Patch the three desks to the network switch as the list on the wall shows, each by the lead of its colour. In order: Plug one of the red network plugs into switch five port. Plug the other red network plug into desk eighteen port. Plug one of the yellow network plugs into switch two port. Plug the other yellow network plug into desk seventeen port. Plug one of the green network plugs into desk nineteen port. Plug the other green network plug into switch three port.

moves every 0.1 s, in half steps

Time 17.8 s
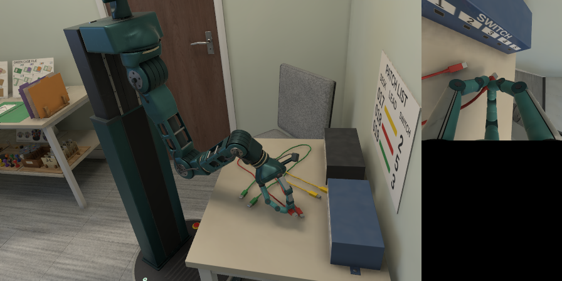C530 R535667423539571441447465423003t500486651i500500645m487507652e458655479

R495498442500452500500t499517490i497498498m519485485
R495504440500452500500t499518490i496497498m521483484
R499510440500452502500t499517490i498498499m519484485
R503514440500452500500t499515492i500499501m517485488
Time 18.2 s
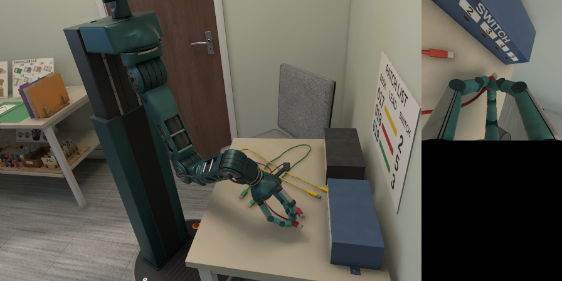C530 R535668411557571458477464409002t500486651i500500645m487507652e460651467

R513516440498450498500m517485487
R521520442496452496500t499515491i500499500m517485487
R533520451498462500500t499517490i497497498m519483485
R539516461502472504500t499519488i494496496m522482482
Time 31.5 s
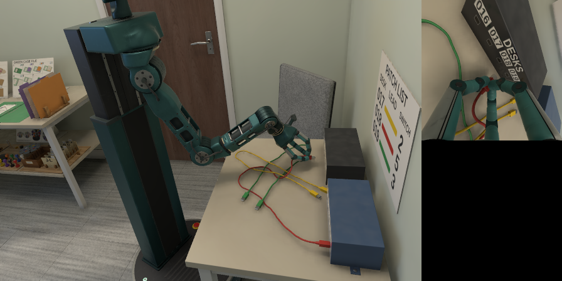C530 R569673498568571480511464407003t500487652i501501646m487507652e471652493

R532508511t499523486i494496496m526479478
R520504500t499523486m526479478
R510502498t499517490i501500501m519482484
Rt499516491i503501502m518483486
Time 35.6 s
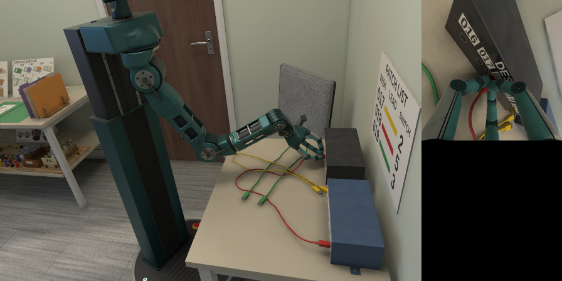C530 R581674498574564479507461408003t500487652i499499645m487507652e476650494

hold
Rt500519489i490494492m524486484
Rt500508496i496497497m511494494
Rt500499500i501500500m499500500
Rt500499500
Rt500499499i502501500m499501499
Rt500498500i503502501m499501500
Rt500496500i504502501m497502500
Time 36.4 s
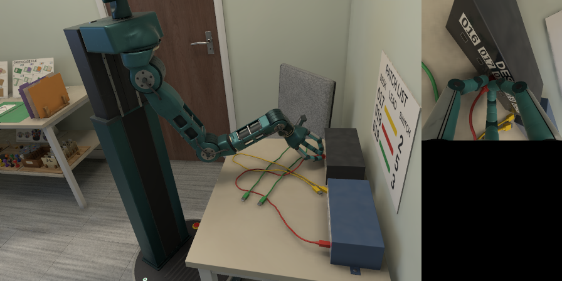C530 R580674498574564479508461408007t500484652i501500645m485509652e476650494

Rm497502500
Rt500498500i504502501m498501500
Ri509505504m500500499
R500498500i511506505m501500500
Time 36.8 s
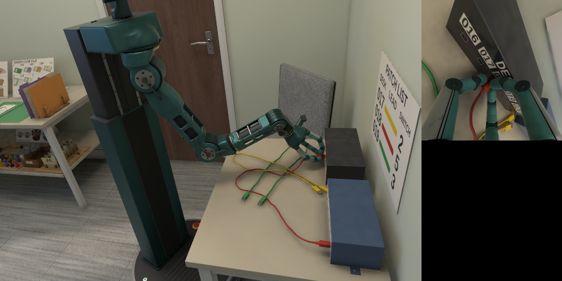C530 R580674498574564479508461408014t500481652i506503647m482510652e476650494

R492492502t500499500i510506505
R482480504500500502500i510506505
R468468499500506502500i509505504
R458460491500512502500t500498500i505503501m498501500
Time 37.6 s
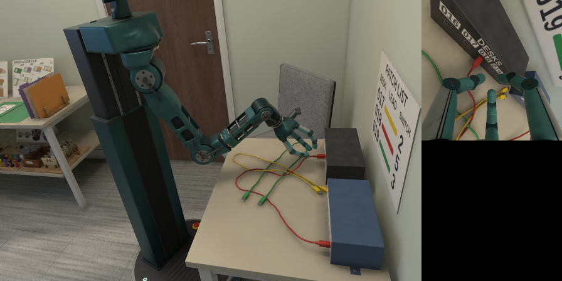C530 R568664491565566462485463408029t500477652i519511652m480512652e471652495

R481498442504548504500
R485504438504548502500
R487510442502548502500
R491516448502546504500
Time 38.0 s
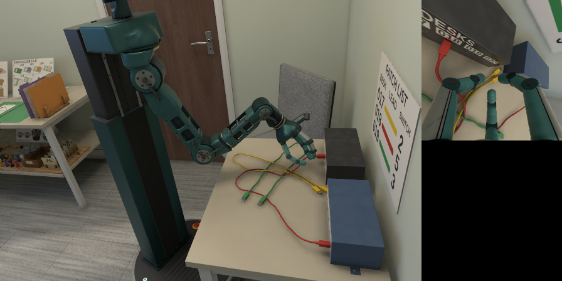C530 R564665478547569444455465418029t500477652i519511652m480512652e472652494

R495518462502542504500
R496518474502536502500
R498516488500526500500
R500512494500518500500
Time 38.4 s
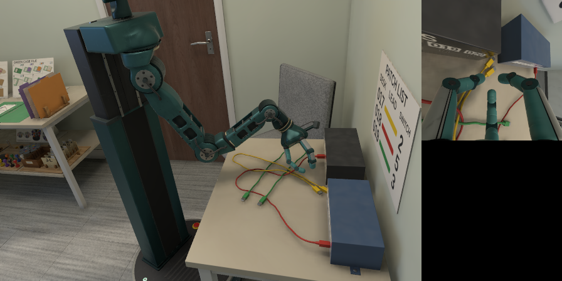C530 R562668472531570436437465431029t500477652i519511652m480512652e474650495

R500508498500510502500
R500506498500506500500
R500504500500502500500
hold
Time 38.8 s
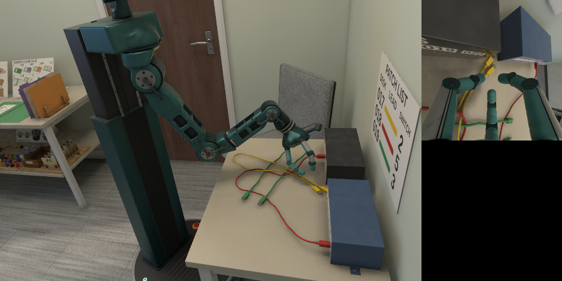C530 R562670471526570434432465436029t500477652i519511652m480512652e475650495

hold
hold
R502502488
R504506474
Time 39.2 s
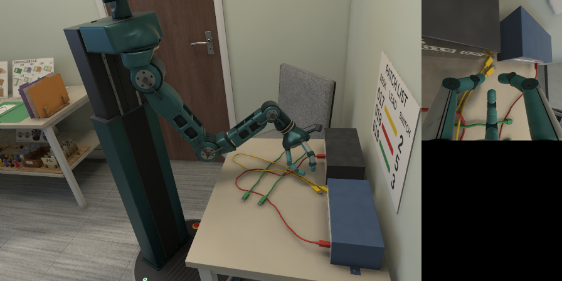C530 R562670470526571434432465436029t500477652i519511652m480512652e475650495

R507512464
R509516460500498500500
R509526464
R507532472
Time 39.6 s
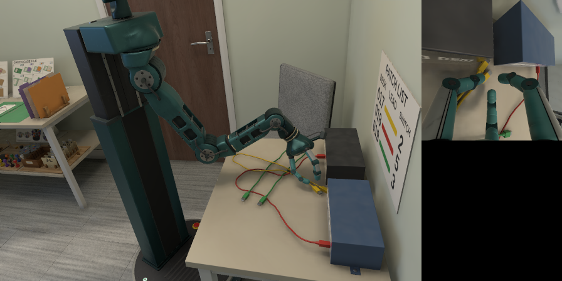C530 R564674463526571434433464435029t500477652i519511652m480512652e475650492

R502530484
R500522492
R500516498
R500510500
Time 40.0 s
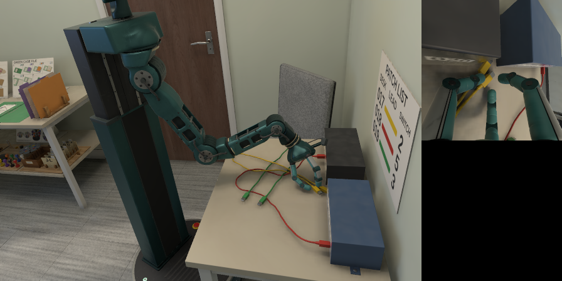C530 R564679461526571434433464435029t500477652i519511652m480512652e474650491

hold
hold
R496502498
R492504496
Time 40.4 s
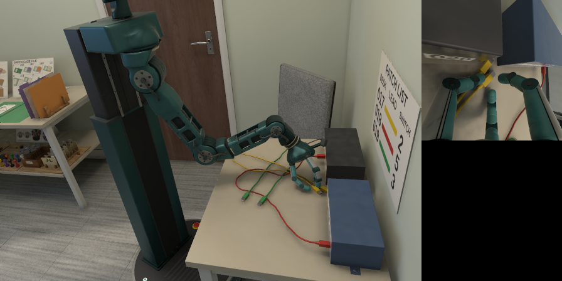C530 R564680461526571434433464435029t500477652i519511652m480512652e474651491

R488506494
R488506492
R488504492
R490502494
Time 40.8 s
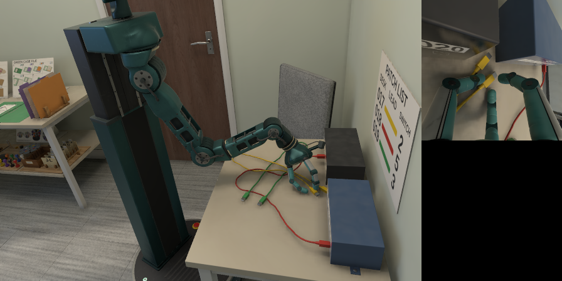C530 R561681459526571434433465435029t500477652i519511652m480512652e471652491

R494500498
hold
hold
R504504498500508500500
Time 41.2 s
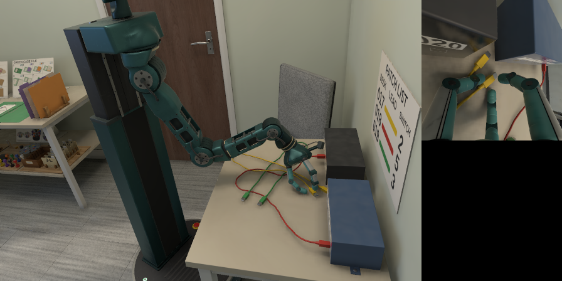C530 R561681459526571434432464436029t500477652i519511652m480512652e471652491

R506506498500514500500t500502500i498499500m502499500
R504506498t500503500i496498500m504498500
Rt500503501
R500504498t500501500i496498499m504498499
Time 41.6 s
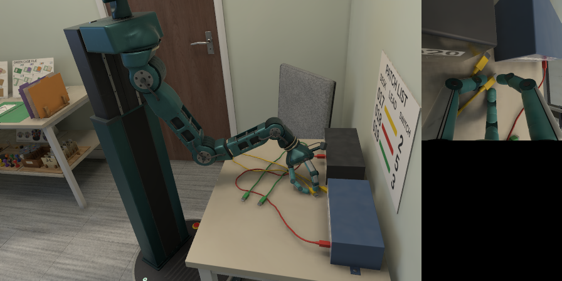C530 R562681459522571433429465439021t500482652i516509652m483510652e473651491

Rt500510496i486492493m514492493
Rt500518491i477487485m524486485
hold
Rt500509496i497498499m511493494
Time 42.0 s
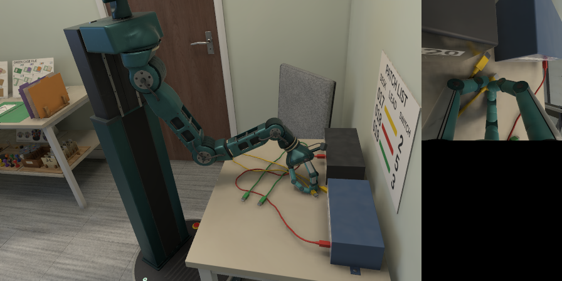C530 R562682458522571433429465439003t500485650i500500643m488507650e473651491

Rt500510495i502501503m513492492
Rt500512494i501500502m515491491
hold
Ri499499500
Rm514490491
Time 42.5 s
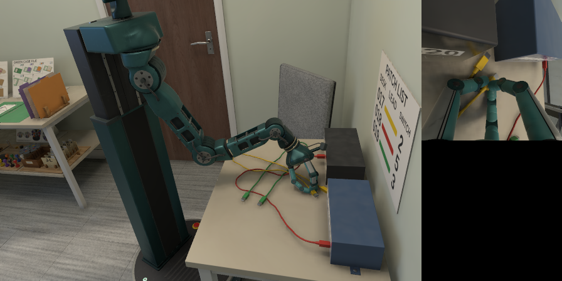C530 R562682458522571433429464439003t500485651i501501644m488507650e473651491

R498498500m514490491
R494486500m514490491
R488472502m514490491
R478454498500490500500m514490491
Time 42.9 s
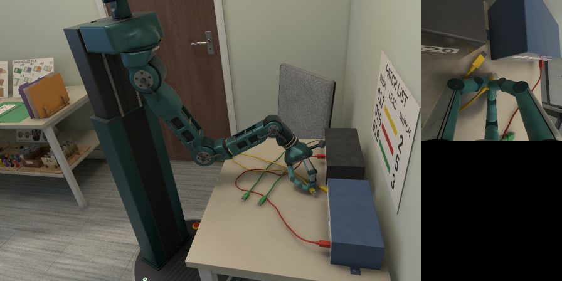C530 R560678459523571433429465439003t500485651i501501645m488507650e472651491

R468442491500478500500m514490491
R460448477500464500500t500513493i498499498m515489489
R457462467500452502500t500515492i496497497m518487487
R457478455500448502500t500517490i494496495m520486485
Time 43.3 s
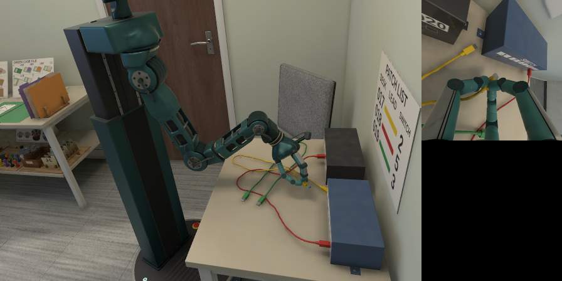C530 R552668454541571442450464421003t500485651i501501644m488507650e465654488

R461492447500446500500t500518490i493495495m521485484
R469504441500446500500m521485484
R477512440500446500500m521485484
R491518440500446502500i494496496m521484484
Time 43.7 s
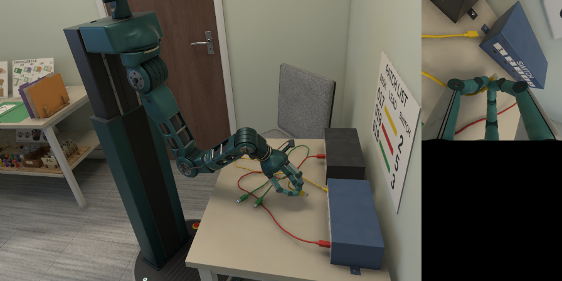C530 R546669442560570463484465408002t500485650i500500644m488507650e460655480

R505522442500448502500t499516491i496497498m518486486
R521522450500458500500t499515492i498498499m516486488
R533520461500470500500t499512494i501500502m513488491
R534514475500484500500i501500501m513488490
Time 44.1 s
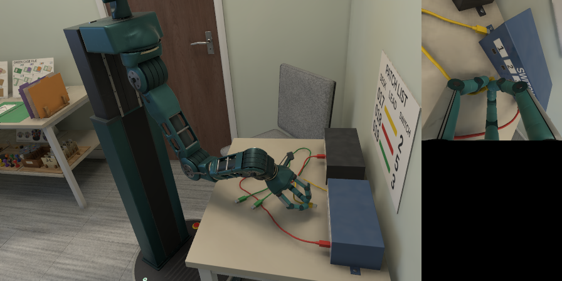C530 R552673433568571481510465407003t500485651i501500644m488507650e466650469

R530508485t499513493i500499500m514487489
R520504492t499516491i497497497m516485487
R510502496t499514492i498498498m515486489
R504502498t499512493i500499500m512487491
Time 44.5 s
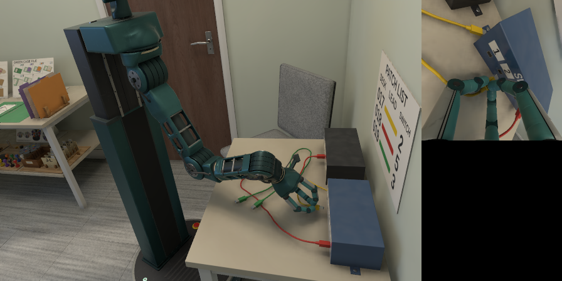C530 R555674432568571481511465407003t500485651i501501644m488507650e470648467

Rt499513493i499499500m513486490
Rt499516491i497497498m516485487
Rt499514492i498498499m514486489
Rt499513493i501499500m512487490
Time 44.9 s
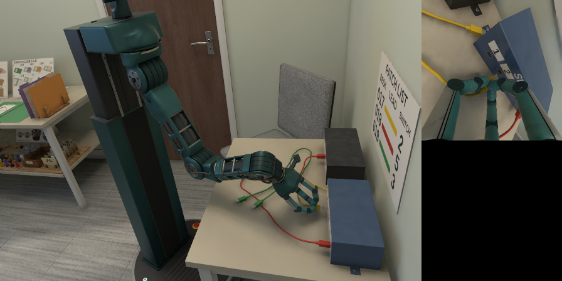C530 R556674432568571481511465407003t500485651i501501645m488507650e470648467

Rt499514493i500499500m513486490
Rt499513493i501499500m512487490
Rt499514493i499499500m514486490
Rt499514493i499499500m514486490
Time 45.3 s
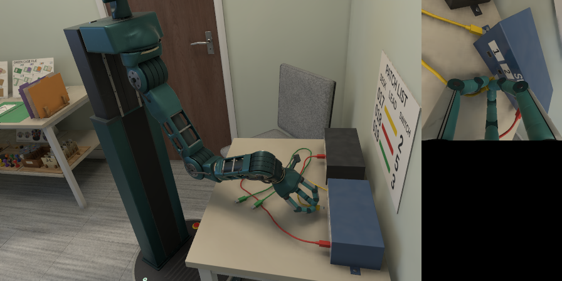C530 R555674432568571481511465407004t500485651i502501645m488507650e470648467

Rt499514492i499498499m513486489
Rt499514492i498498499m514485489
R502498498500496500500t499514492i499498499m514485490
R506498496500488496500t499514492i499499499m513485490
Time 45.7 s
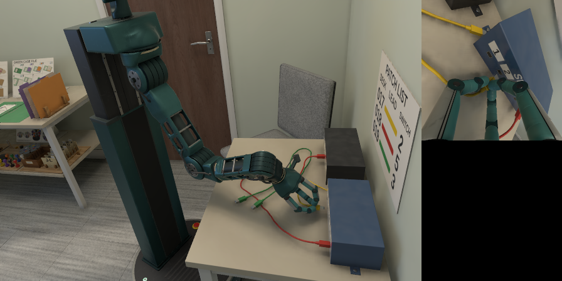C530 R556674432569570482512465407004t500485651i502501645m488507650e470648466

R510498494502486494500t499513493i501499500m512486491
R510500494502490496500t499513493i501499500m512486490
R510500496t499514492i499499499m514485489
R510500496t499514492i499498499m513485489
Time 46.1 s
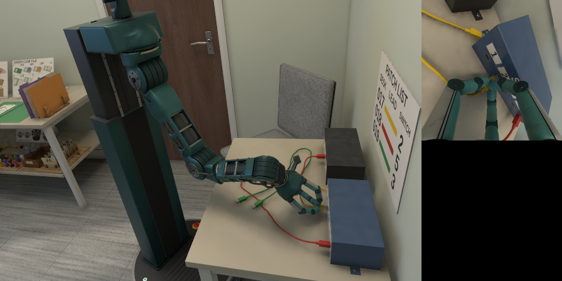C530 R558674431572569487517465408004t500485650i502501645m488507650e472646464

R510498496t499515491i498498498m515485488
R510498498t499513493i500499500m512486491
R510500498t499515492i498498499m515484489
R510500496t499517490i496497497m517483486
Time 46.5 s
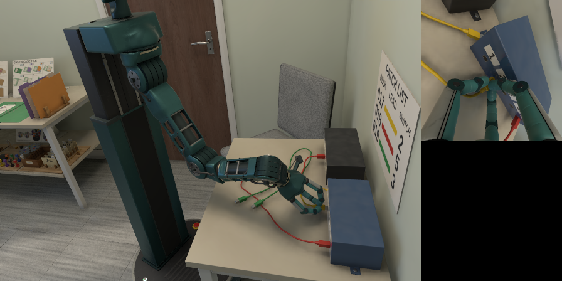C530 R559674431571569487517465408003t500486650i501501645m488507650e473645463

R510500496t499519488i494495495m520482484
Rt499519488m520482484
Rt499519489i494496496m520482484
Rt499519489i495496496m520482484
Rt499519489m520481484
Rt499518489m520481484
R508500498t499519488i494496496m521481483
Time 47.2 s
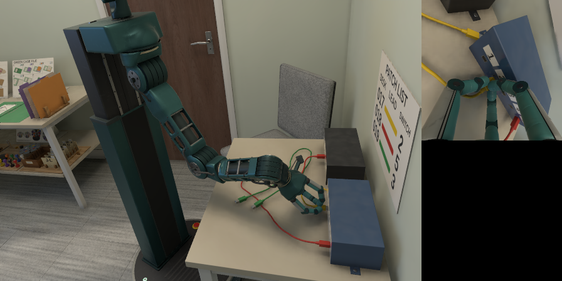C530 R560674430571569487517465408003t500486650i501500644m488507650e473645463

R512502496t499520488m521481483
R516502496t499520488m521481483
R520502494t499520488i495496497m521480483
R522502494t499520488m521480483
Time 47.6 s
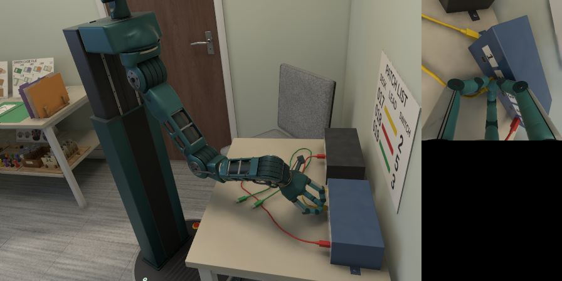C530 R561674430571569488517466408002t500486650i500500643m488507650e474644463

R524502494t499520488m521480483
Rt500517490i490494493m523487484
R516502494
hold
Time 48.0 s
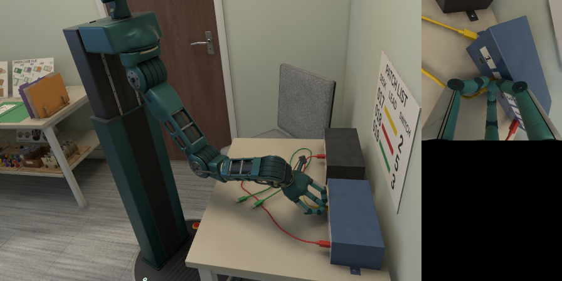C530 R562674430571569488517466408003t500486650i499500643m488507650e475643462

R514502496
Ri492496494
R508502498
R498500502
R494500502
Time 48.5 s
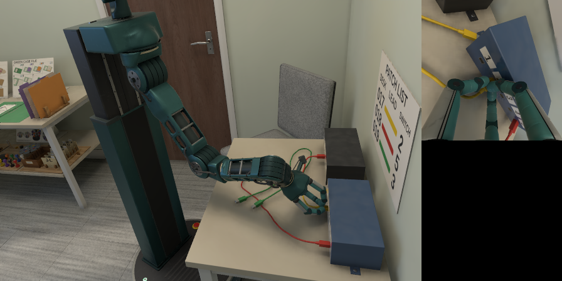C530 R562674430571569487517465408003t500486650i499499642m488507650e475644462

R494500502
Rt500512494i499499500m517490489
hold
Rt500515492i497498498m520488487
Rt500508496i498499499m510494494
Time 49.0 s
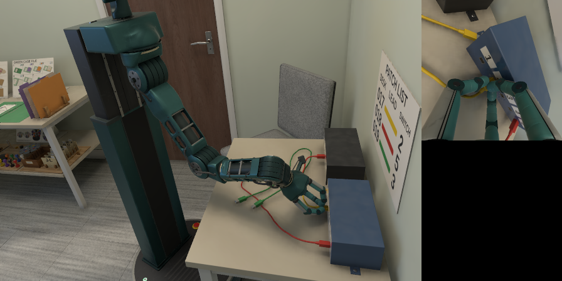C530 R561674430572569487517465408003t500485650i499499643m488507650e474644463

Rt500500499i500500499m501500500
Rt500499500i501501500m499500500
Rt500499500m499500500
Ri502501501
hold
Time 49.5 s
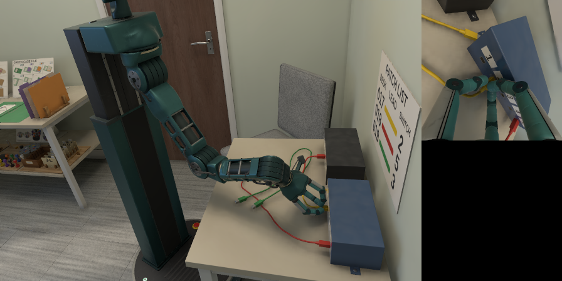C530 R561674430572569487517465408006t500483651i500500643m486508651e474644463

R496494502
R486484506m501500499
R478470516500502500500t500501499
R473458532500504498500i501501500
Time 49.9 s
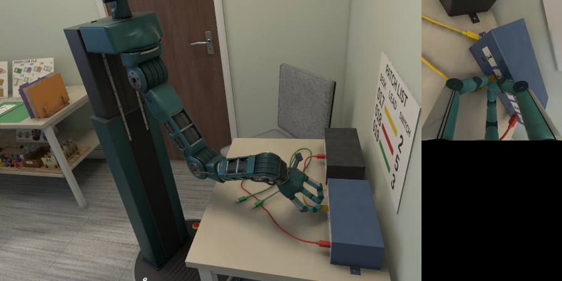C530 R558671431571569487517465408005t500484650i501500643m486508650e472646464

R481458554500506500500t500498501i510506505m498501501
R499466576500510502500t500496502i514508507m496502502
R518480588500512504500t500496502i513508507
R530496593500512504500t500497501i509505504m497502501
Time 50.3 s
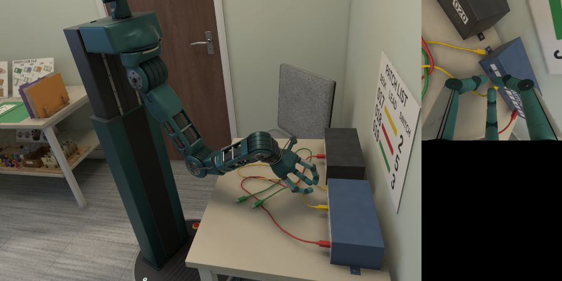C530 R557664446570570482511465407019t500481652i513507649m483510652e471649472

R536508585500512502500i505503503
R533516571500510500500
R525520548500508500500i502501501
R515522530500508502500
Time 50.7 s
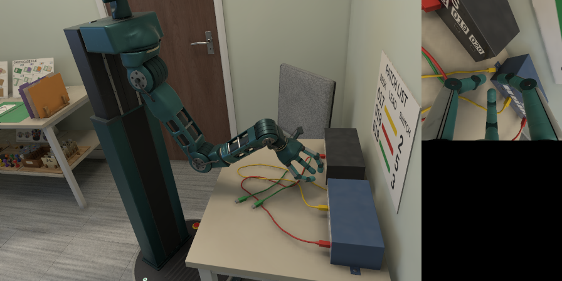C530 R564667461567570476504465407025t500479652i518510652m482511652e472650480

R508520516
R504514506500502500500
hold
R500502500
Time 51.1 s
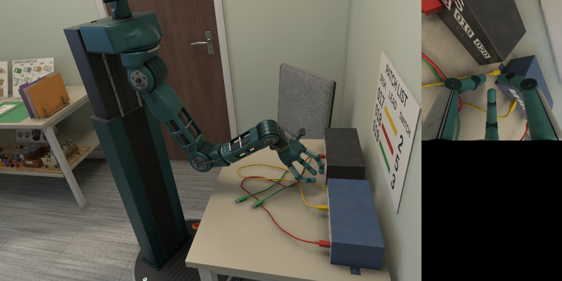C530 R565670463566571474501465406025t500479652i518511652m482511652e472651481

hold
hold
hold
R510506494
R522512486500498500500
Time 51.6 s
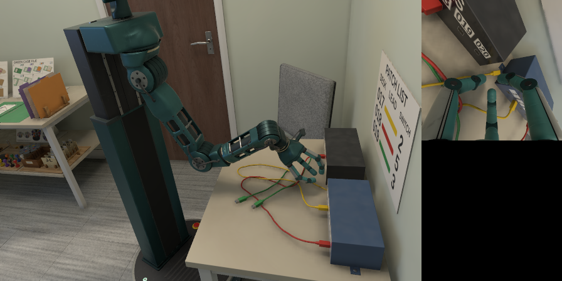C530 R566670462566571474502465406025t500479652i518511652m482511652e472651481

R532518481500496500500
R534524479500496500500
R530530481500494500500
R524536484500494500500
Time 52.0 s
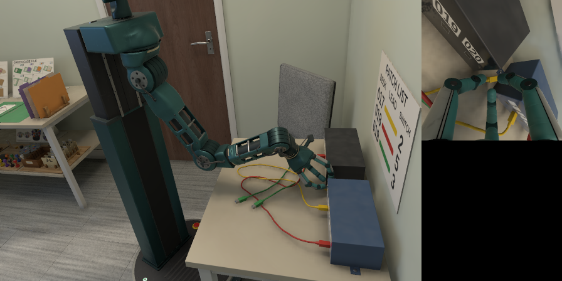C530 R573675458567571477505465407025t500479652i518511652m482511652e477648478

R514532490
R506526494
R502516498
R500510500
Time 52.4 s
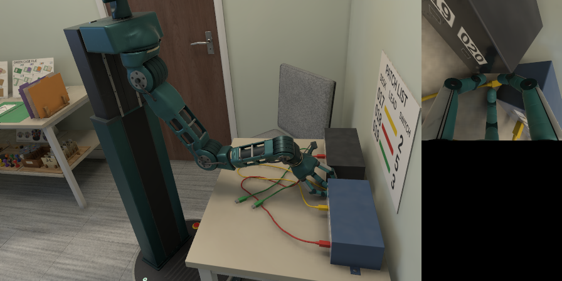C530 R575681457567571478506465407025t500479652i518511652m482511652e477647477

hold
R500504500t500501500i498499500m502499500
Rt500503500i496498500m504498500
R500506498t500503501i496498500
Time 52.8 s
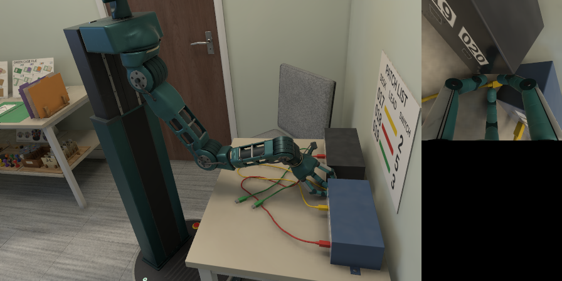C530 R575681457567571478506465407021t500482652i517510652m483510652e477647478

Rt500503501i496498500m504498500
Rt500503501i496497500m501499500
Rt500504500i496497500m499501500
Rt500504500i495497500
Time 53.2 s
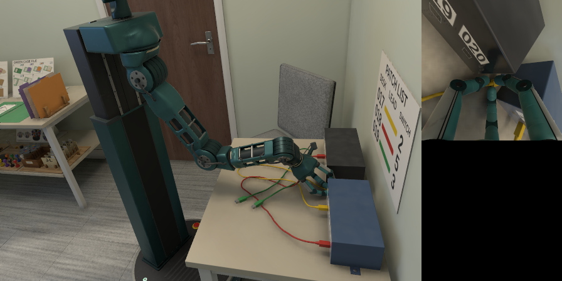C530 R575682457567571478506465407012t500487652i512507653m486508652e477647478

R500502500t500504501i495497500
Rt500504501i495497500
Rt500505500i495497500
Rt500506500i495497500
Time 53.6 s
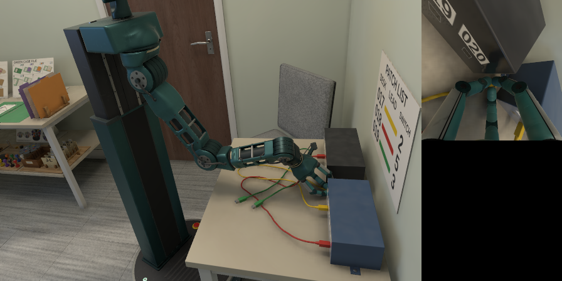C530 R575682457567571477506465407006t500491653i507504653m486508651e477647478

Rt500507499i499499499
Rt500508499
Rt500507496i490494495m505497498
Rt500509494i486492493m508495497
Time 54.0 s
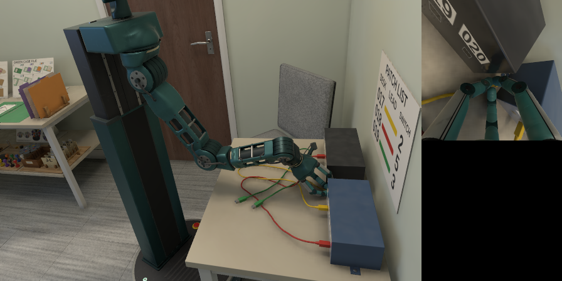C530 R575682457567571477506465407004t500495654i508505654m486508651e477647478

Ri486492493
Rt500507496i488493494m505497498
hold
hold
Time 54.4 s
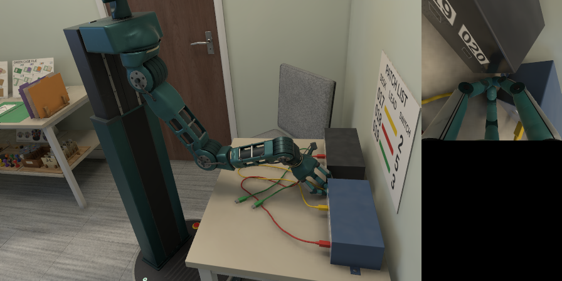C530 R575682457567571477506465407001t500494653i507504654m489506651e477647478

R498502500t500508496
R494500502
R488498504
R480498508
